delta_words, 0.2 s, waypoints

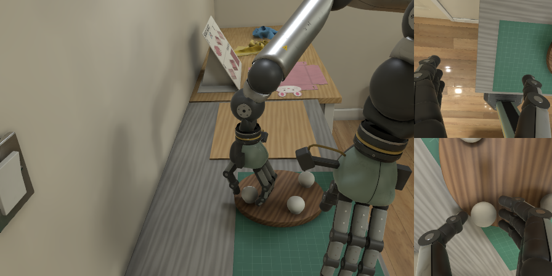R 66 568 805, -1 100 -1, 89 0 -47, 50, tips 0 -34 145, 23 33 146, 0 33 147, -23 33 147. L 160 396 442, -26 97 4, 11 -1 99, 126, tips 0 76 145, 23 -74 147, 0 -74 147, -23 -74 147. Base. Camera 617, -3 45 89, 100 7 0

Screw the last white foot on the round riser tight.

R right 0 ccw 29 open 1t500500500i500500500m500500500r500500500 L right 0 tipaway 0 B500500500
